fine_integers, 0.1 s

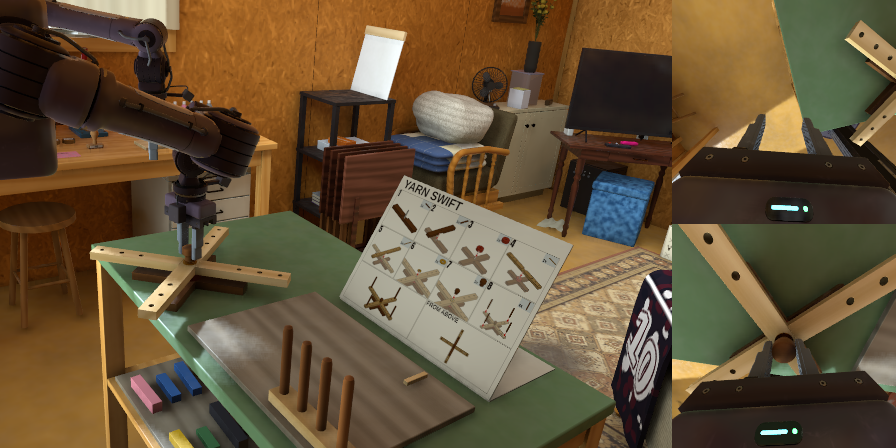R 410 48 80, 0 0 -100, 33 -94 0, 31. L 448 387 206, 0 0 -100, -30 -95 0, 52. Base. Camera -63 -1128 647, 55 76 -36, 83 -56 9
41009,4782,7979,30971,5236,-39,3113,44779,38741,20562,31034,-4772,-1,5217,0,0,0

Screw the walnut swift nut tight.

41042,4809,8008,30963,5243,-20,4313,44799,38752,20533,31027,-4772,-4,5217,-2,1,6
